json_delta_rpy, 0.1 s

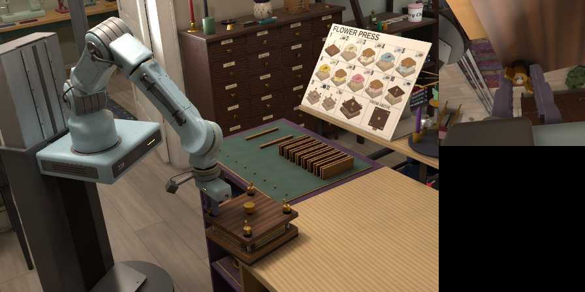R 586 -224 94, 0 0 -100, 85 -52 0, 20. Base. Camera 1143 -1207 788, -42 80 -42, 90 42 -10

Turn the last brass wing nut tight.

{"arm": {"grip": 0.44}}
